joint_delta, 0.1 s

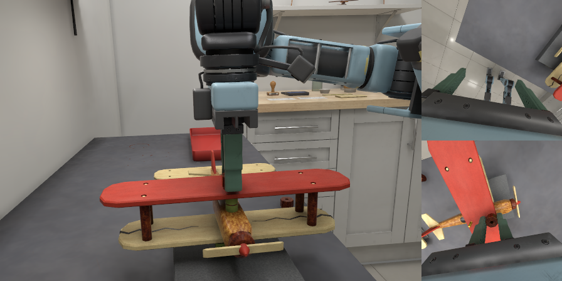R joints 132 27 -87 90 -82 98 -98, 544 -117 146, 0 0 -100, 30 95 0, 24. L joints 145 42 -90 112 -68 97 -108, 445 169 203, 0 0 -100, 0 -100 0, 110. Torso joints 324. Base. Camera 713 254 288, -35 -91 -22, -93 36 -3

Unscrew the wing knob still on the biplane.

R500501500499499501496476 L500499500500500500500500
